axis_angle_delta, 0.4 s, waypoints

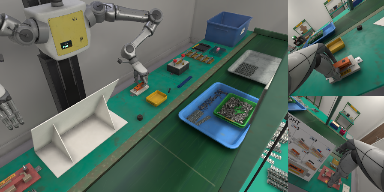R 493 -501 1049, 0 0 -100, 100 0 0, 104, tips 9 -10 133, 25 112 135, 7 113 135, -11 113 131. L 486 201 795, 6 -6 -100, -100 -4 -6, 8, tips 17 -33 122, 18 -68 124, 7 -48 74, -11 -45 65. Base. Camera 1193 -588 1552, -51 59 -62, 76 65 0

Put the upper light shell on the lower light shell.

right position: 0.0 0.1 0.0; rotation: -0.53 -0.84 0.03 0.1
left position: 0.0 0.0 -0.4; gripper: 0.0; thumb: -0.1 -0.4 -0.1; index: 0.0 0.3 -0.1; middle: 0.0 0.1 0.1; ring: 0.0 0.0 0.1
base: 0.0 0.0 0.0
